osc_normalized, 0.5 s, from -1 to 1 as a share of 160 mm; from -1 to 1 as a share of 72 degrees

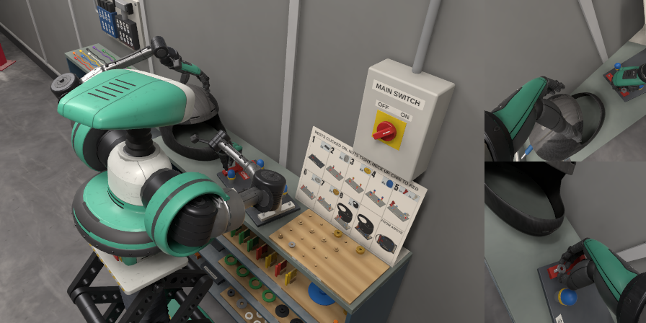R 486 211 59, 3 1 -100, 85 52 4, 14, tips 14 30 124, 23 60 126, 7 58 125, -10 42 60, -21 40 54. L 464 379 311, -1 1 -100, -99 16 1, 96, tips 15 12 123, 21 -106 124, 4 -106 125, -13 -107 122, -28 -104 102. Base. Camera -300 -809 1095, 50 60 -62, 76 -65 0

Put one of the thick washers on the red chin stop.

[0.003, -0.001, -0.040, 0.000, 0.000, 0.000, 1.00, 0.000, 0.000, 0.000, 0.000, 0.000, 0.000, 0.000, 0.000, 0.000, 0.000, 0.000, 0.000, 0.000, 0.000, 0.000, 0.000, 0.000, 0.000, 0.000, 0.000, 0.000, -1.00, 0.000, 0.000, 0.000, 0.000, 0.000, 0.000, 0.000, 0.000, 0.000, 0.000, 0.000, 0.000, 0.000, 0.000, 0.000, 0.000, 0.000, 0.000]
